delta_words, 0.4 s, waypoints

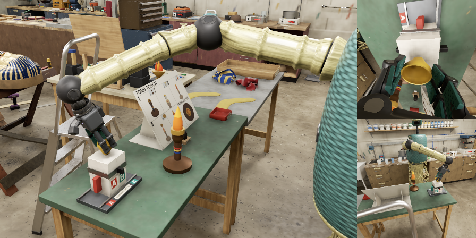R -253 528 964, 30 92 25, -67 2 74, 53. Camera 733, 0 41 91, 100 -1 0

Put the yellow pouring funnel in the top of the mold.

R down 8 tipaway 0 close 11
